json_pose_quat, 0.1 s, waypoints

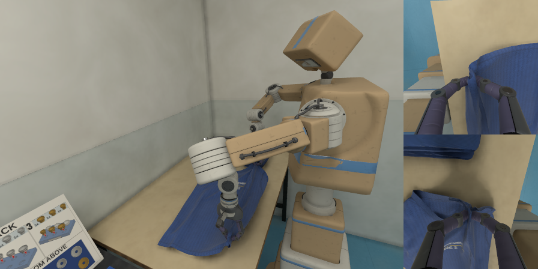R 338 -284 95, 0 0 -100, -100 1 0, 0, tips 0 -10 144, 0 6 142. L 274 310 95, 1 0 -100, 100 2 1, 3, tips 0 12 144, 0 -7 143. Base. Camera 32 858 692, 48 -82 -31, -87 -48 -9
{"right": {"position": [0.338, -0.284, 0.095], "rotation": [0.002, -0.703, 0.711, -0.001], "gripper": 0.000, "thumb": [0.000, -0.010, 0.144], "index": [0.000, 0.006, 0.142]}, "left": {"position": [0.274, 0.310, 0.095], "rotation": [0.003, 0.701, 0.713, 0.001], "gripper": 0.003, "thumb": [0.000, 0.012, 0.144], "index": [0.000, -0.007, 0.143]}, "base": [0.000, 0.000, 0.000]}

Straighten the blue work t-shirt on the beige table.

{"right": {"position": [0.331, -0.285, 0.133], "rotation": [0.002, -0.695, 0.719, 0.001], "thumb": [0.000, 0.008, 0.135], "index": [0.000, -0.017, 0.129]}, "left": {"position": [0.285, 0.311, 0.132], "rotation": [0.003, 0.694, 0.720, 0.002], "gripper": 0.000, "thumb": [0.000, -0.005, 0.135], "index": [0.000, 0.017, 0.129]}, "base": [0.000, 0.001, 0.000]}
